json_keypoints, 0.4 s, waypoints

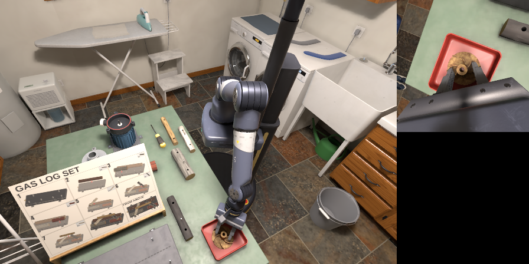R 65 567 824, 16 39 -91, 92 -39 0, 45. Base. Camera 197 848 1724, 0 -68 -74, -100 -4 5
{"arm": {"points": [45.6, 521.0, 932.5, 35.2, 579.8, 823.5, 94.8, 554.7, 823.5]}, "base": [0.0, 0.0, 0.000]}

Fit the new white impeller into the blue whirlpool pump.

{"arm": {"points": [64.5, 484.9, 991.0, 51.7, 545.1, 882.2, 115.9, 518.0, 882.0]}, "base": [0.2, 0.4, -0.001]}
